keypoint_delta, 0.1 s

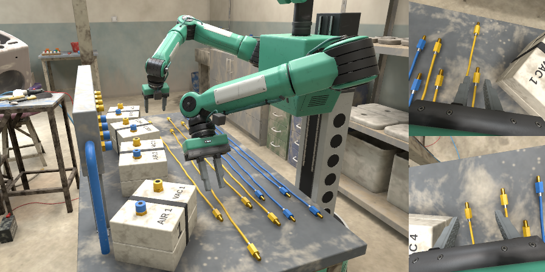R -228 392 1352, -13 94 31, 92 0 38, 68. L 21 392 668, 21 82 -53, -94 1 -35, 26. Base. Camera 1270, 0 36 93, 100 1 0

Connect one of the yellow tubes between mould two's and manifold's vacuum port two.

R499508501 L500507496501500500500500501 B500500500
